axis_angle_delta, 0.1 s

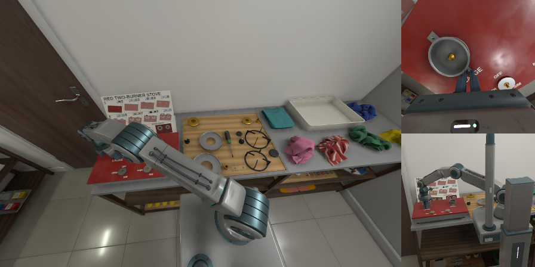R 411 585 91, -1 1 -100, -60 -80 0, 8. Base. Camera -1 144 759, 63 -6 -78, -9 -100 0

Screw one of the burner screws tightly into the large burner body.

position: 0.0 0.0 0.0; rotation: 0.00 0.00 -1.00 5.0; gripper: 2.3
base: 0.0 0.0 0.0
